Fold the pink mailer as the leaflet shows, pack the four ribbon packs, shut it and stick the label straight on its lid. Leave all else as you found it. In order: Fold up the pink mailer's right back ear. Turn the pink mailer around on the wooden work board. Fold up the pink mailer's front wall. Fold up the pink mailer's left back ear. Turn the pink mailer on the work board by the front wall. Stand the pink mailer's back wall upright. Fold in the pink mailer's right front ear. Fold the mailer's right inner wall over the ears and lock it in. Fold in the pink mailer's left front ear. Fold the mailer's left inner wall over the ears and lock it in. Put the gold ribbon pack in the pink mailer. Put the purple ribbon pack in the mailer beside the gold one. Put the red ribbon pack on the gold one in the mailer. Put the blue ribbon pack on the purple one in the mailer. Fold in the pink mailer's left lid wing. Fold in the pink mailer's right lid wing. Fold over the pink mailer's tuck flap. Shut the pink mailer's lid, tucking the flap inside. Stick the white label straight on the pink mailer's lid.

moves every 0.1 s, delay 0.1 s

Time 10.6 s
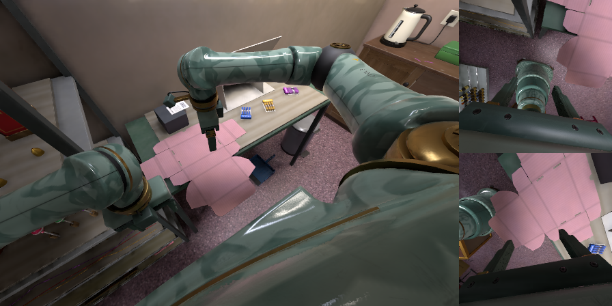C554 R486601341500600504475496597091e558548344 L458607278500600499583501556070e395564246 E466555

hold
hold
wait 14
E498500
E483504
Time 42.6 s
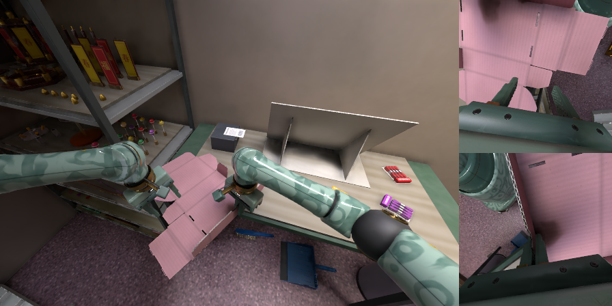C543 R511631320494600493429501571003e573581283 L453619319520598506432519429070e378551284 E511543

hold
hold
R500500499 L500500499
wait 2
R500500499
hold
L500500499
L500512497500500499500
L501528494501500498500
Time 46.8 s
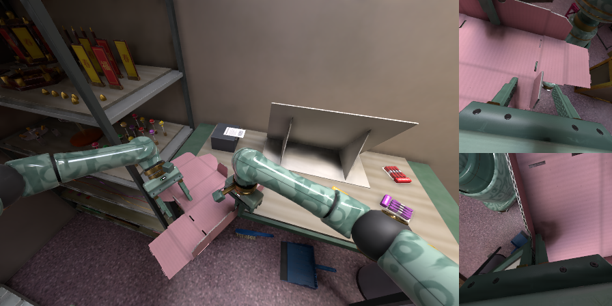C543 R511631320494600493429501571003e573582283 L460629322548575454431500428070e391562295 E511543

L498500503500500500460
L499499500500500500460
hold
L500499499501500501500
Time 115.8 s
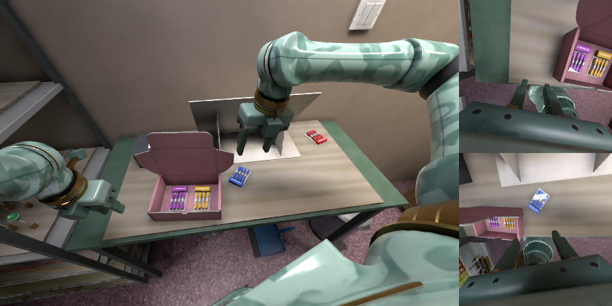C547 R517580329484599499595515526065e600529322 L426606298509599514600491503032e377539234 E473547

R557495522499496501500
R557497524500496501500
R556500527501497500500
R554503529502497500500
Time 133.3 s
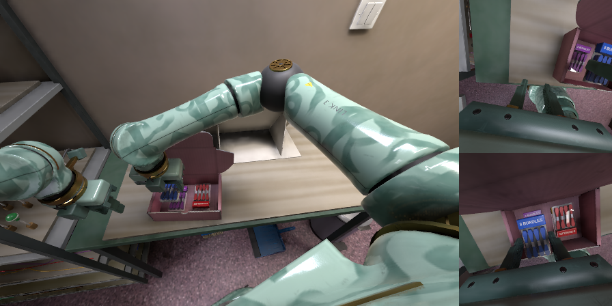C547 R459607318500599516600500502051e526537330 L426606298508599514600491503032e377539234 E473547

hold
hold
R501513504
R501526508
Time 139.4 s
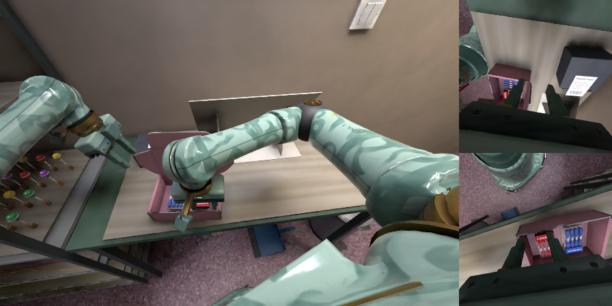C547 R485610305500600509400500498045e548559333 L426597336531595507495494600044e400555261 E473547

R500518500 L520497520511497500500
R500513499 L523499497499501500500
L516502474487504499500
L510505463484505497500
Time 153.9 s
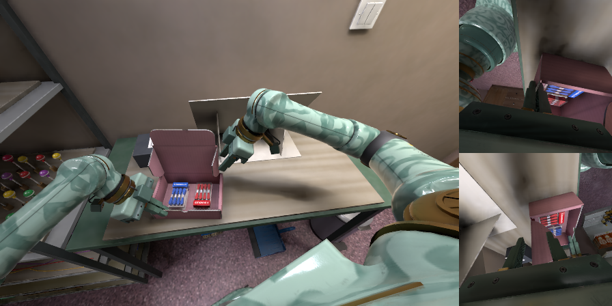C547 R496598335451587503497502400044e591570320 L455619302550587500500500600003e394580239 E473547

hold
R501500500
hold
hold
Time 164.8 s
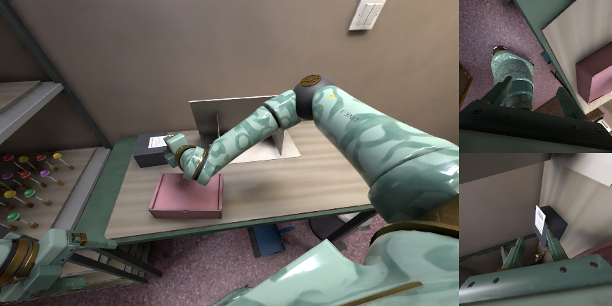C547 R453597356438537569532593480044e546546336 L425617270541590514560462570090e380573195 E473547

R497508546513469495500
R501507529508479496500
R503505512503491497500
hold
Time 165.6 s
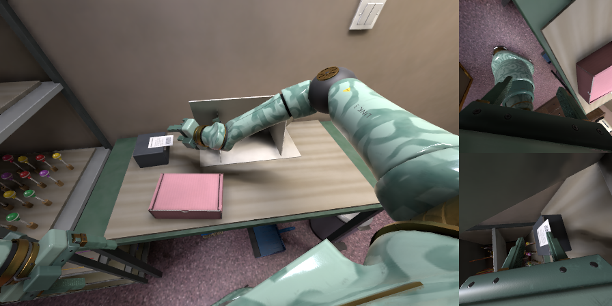C547 R452600372418533547541591508044e555542336 L425617270542590513560462570090e380573194 E473547

hold
hold
R501499499 L500500499
R501499498 L500500498
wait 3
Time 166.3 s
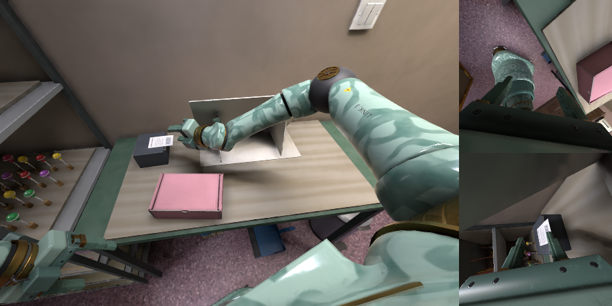C547 R452600371418533547541591508044e555542336 L425617269542590513560462570090e379573194 E473547

R497513500500499500500
R493525501
R488525503500499501500
R485516506500499501500
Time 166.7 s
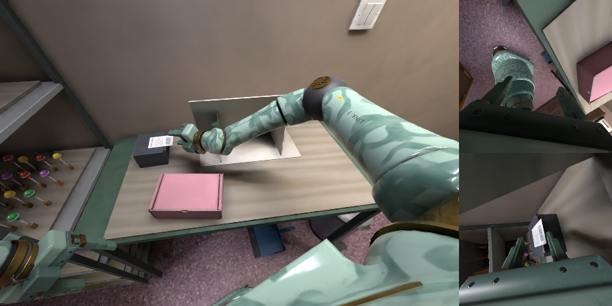C547 R450605372418533547541591508044e553547336 L425617269542590513560462570090e379573194 E473547

R484508506
R485503506
R490501504
R496500502
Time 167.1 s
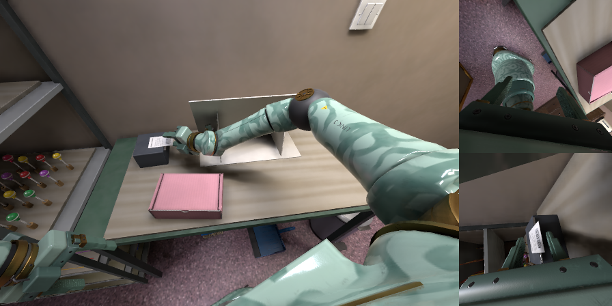C547 R444610374417533546541591509044e547552334 L425617269542590513560462570090e379573194 E473547

hold
hold
hold
R500499499500500500460
R500499499500500500460
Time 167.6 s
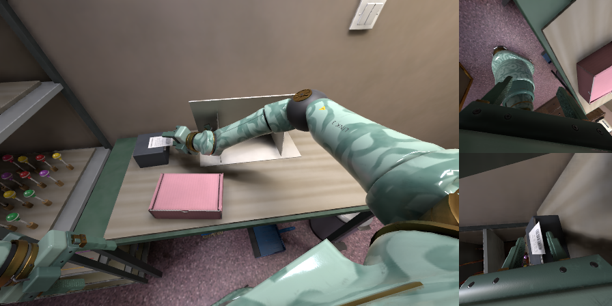C547 R443610375417533546541591509044e546553334 L425617269542590513560462570090e380573194 E473547

R500499500500500500460
R500500500500500500488
R500499500
hold
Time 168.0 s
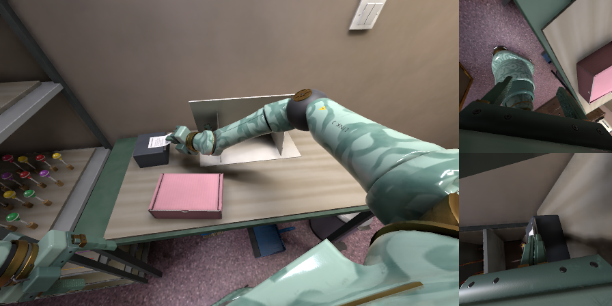C547 R443610375417533546541591508000e546553334 L425617269542590513560462570090e379573194 E473547

R501496500
R503491500
R506486500
R507483500
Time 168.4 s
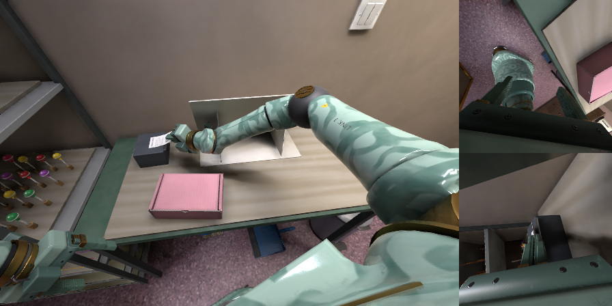C547 R443608375417533546541591508000e547551334 L425617269542590513560462570090e380573194 E473547

R506479496
R506475489
R506478488500500499500
R503487492
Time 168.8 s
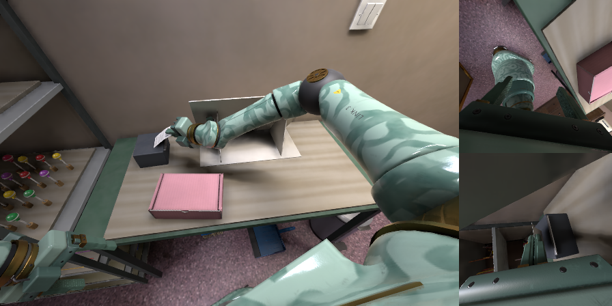C547 R446598372417532546540591508000e550543336 L425617269542590513560462570090e380573194 E473547

hold
R500499500
hold
hold
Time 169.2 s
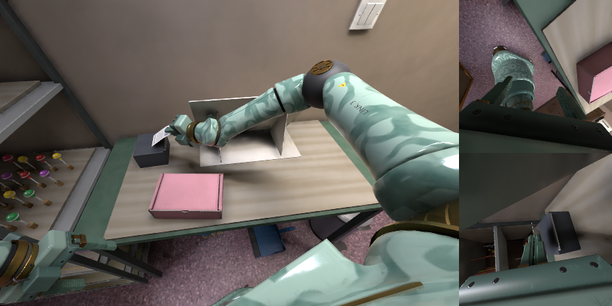C547 R446596371418533546541591508000e551539336 L425617269542590513560462570090e380573194 E473547

hold
R506498485496513500500
R514496470493527499500e482479498
R519494461490534498500
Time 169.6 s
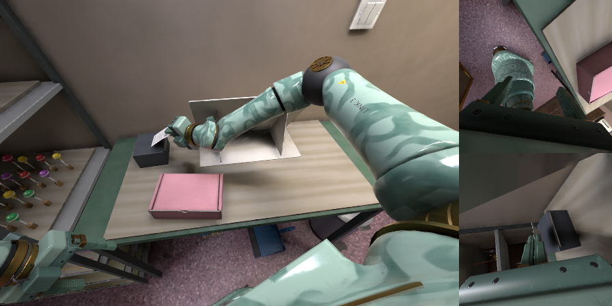C547 R447596369421534551541591503000e550537336 L425617269542590513560462570090e379573193 E473547

R520493460489536499500
R521491460487536500500
R520488460486536500500
R518486458485536499500e460498489
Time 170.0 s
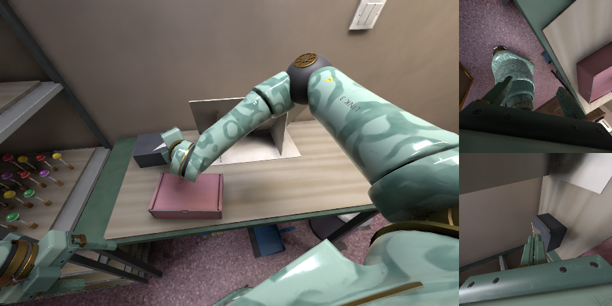C547 R456592351459547578531588464000e540536334 L425617269542590513560462570090e379573194 E473547

R517485457484536497500e455482484
R517483457484535494500e455465479
R518482457483533490500e458454473
R523487459484531485500
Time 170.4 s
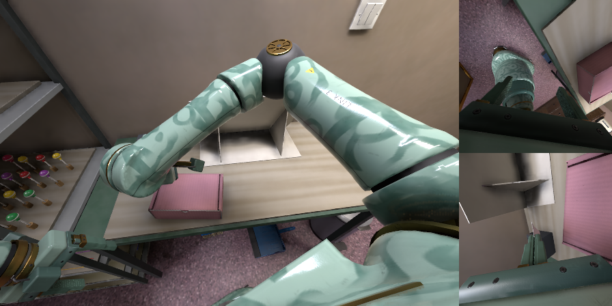C547 R464586333501566575508575434000e523529328 L425617269542590513560462570090e380573194 E473547

R527495463485529481500
R527511478488526477500
R524524494492521476500
R516521501495513483500
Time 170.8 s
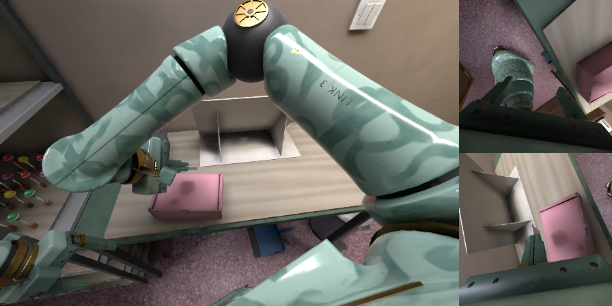C547 R473586322542573554498561421000e509516317 L425617269542590513560462570090e379573194 E473547

R507509500498506492500
hold
R501500499
hold
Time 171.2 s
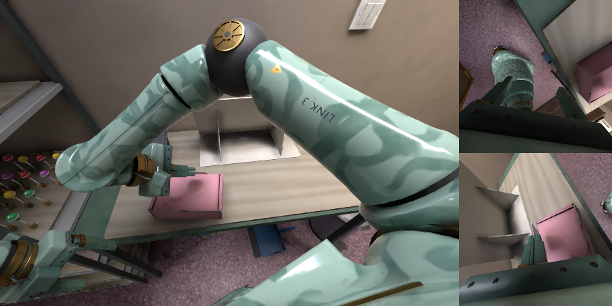C547 R477591322559567545497557418000e504520314 L425617269542590513560462570090e379573194 E473547

hold
R495509501
R491517502500499500500
R494518501
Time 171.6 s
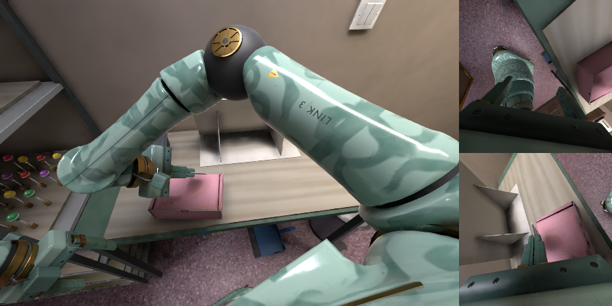C547 R475594322559567545498557418000e504521314 L425617269542590513560462570090e379573194 E473547

R498514498
R500512492498500501500
R500513488496500501500
R500515488494500500500
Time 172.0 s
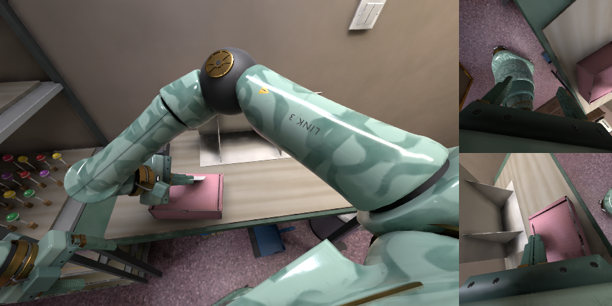C547 R474601320559568544498556417000e502527313 L425617269542590513560462570090e379573194 E473547

R500516489493500500500
R501515492492500500500
R501514494490500501500
R500511497487500501500
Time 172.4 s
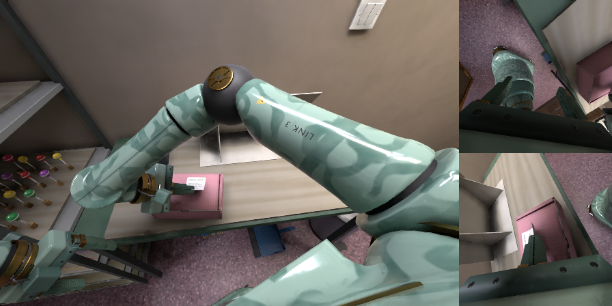C547 R474607316559572536498546411000e502533314 L425617269542590513560462570090e380573194 E473547

R500508499485500501500
R500505501483500500500
R500502501483500500500
R500500501489500501500
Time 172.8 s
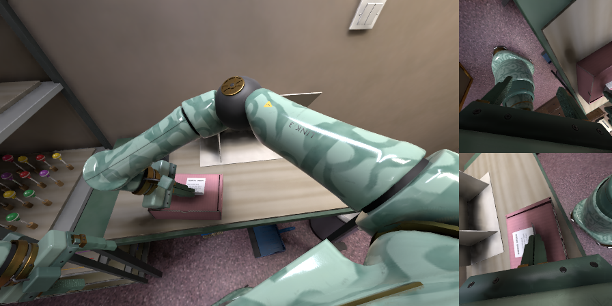C547 R474611316559579519498525403000e506539318 L425617269542590513560462570090e380573194 E473547

hold
hold
hold
R500498500501500500540
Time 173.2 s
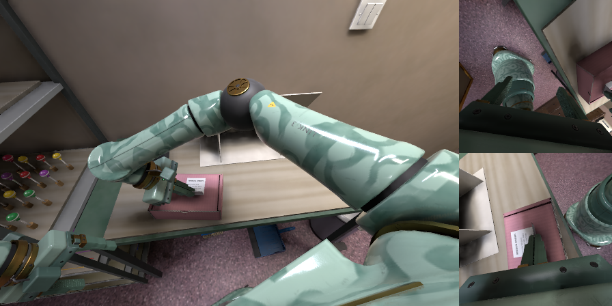C547 R474611316558580514498518402000e508541320 L425617269542590513560462570090e380573194 E473547

R501498499500499502540
R503501495496498517540
R504504492492497533520
R504503491490496542500
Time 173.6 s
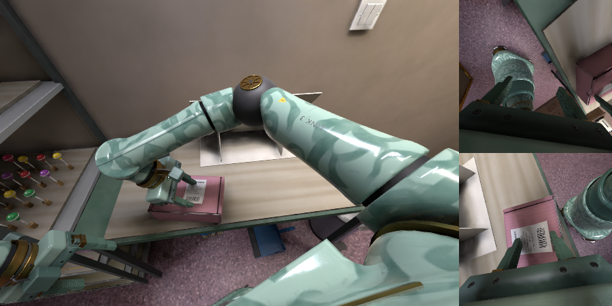C547 R475611315544589512497515401060e514541324 L425617269542590513560462570090e380573194 E473547

R503503491491496540500e582545520
R501509493494498525500
R500516496
R499513498500500502500
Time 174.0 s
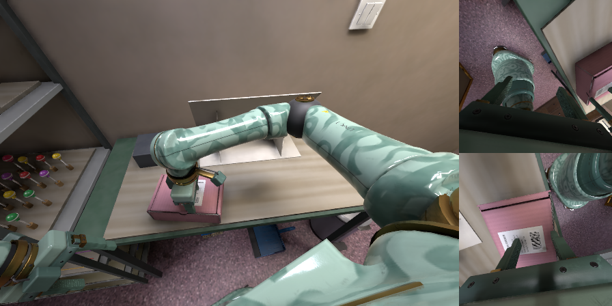C547 R476613312501600504498504400060e543556333 L425617269542590513560462570090e379573194 E473547

R500506500 L500500500
R500499502
R500491506500500499500
R500490518
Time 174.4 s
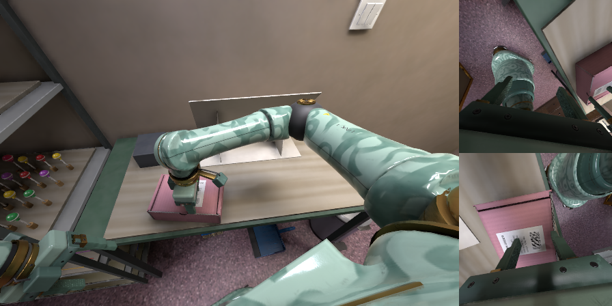C547 R476614312499600503498503400060e545558333 L425617269542590513560462570090e380573194 E473547

R501496526
R500507520
R500514509
R500512501
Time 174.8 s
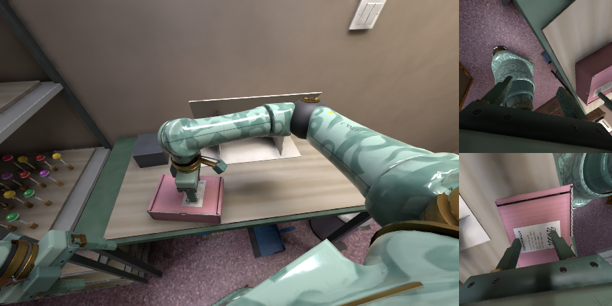C547 R476615321499600503498503400060e546557333 L425617269542590513560462570090e379573194 E473547

R500505499
R501488498
R501469497
R501455493
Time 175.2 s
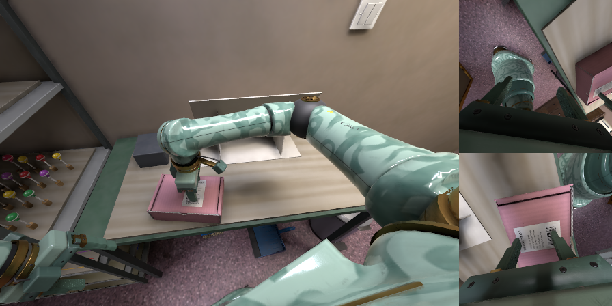C547 R476611320499600504498504400060e546557333 L425617269542590513560462570090e380573193 E473547

R501453488
R501455487
R501459488500500499500
R500473492
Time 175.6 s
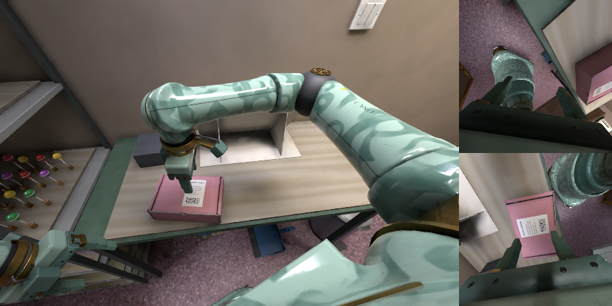C547 R476592316499600503498503400060e545543335 L425617269542590513560462570090e380573194 E473547

R500489496
hold
R501499500
hold
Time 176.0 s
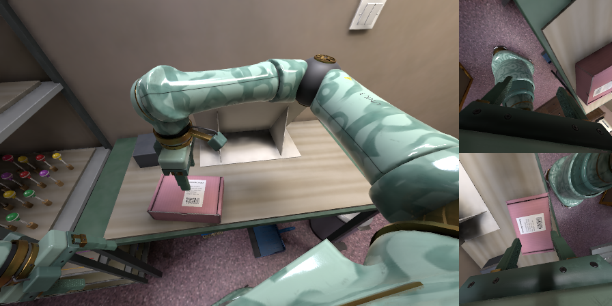C547 R476587314499600503498503400060e544537335 L425617269542590513560462570090e380573194 E473547

hold
R500500500
hold
hold
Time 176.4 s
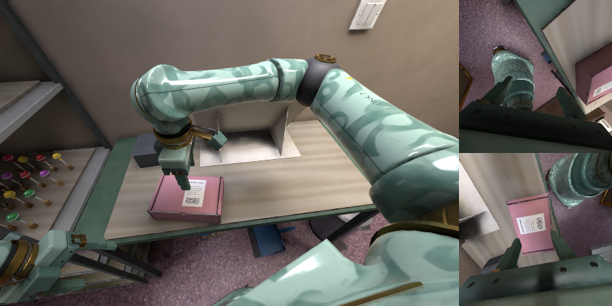C547 R476587315499600503498503400060e544537335 L425617269542590513560462570090e380573194 E473547

hold
hold
hold
hold
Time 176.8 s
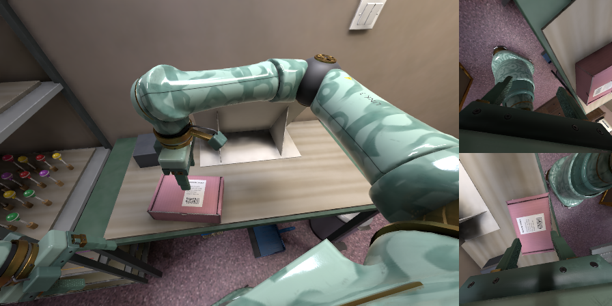C547 R476587315499600503498503400060e544537335 L425617269542590513560462570090e380573194 E473547

done
